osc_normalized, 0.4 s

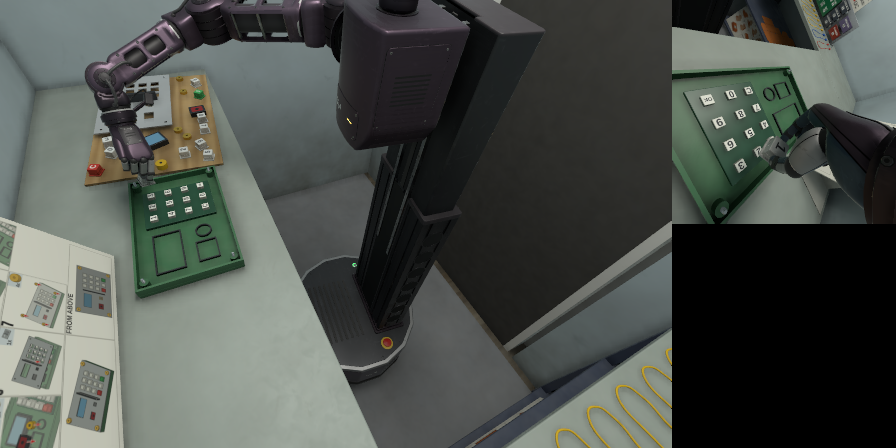R 551 -142 966, 24 0 -97, -44 89 -11, 11, tips 13 24 104, 13 56 105, 5 37 53, -9 35 47, -18 35 43. Base. Camera 338 525 1501, -25 -59 -77, -95 31 7

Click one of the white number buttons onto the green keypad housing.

[0.040, 0.287, -0.134, 0.049, 0.296, -0.440, 1.00, 0.000, 0.000, 0.000, 0.000, 0.000, 0.000, 0.000, 0.000, 0.000, 0.000, 0.000, 0.000, 0.000, 0.000, 0.000, 0.000, 0.000, 0.000]
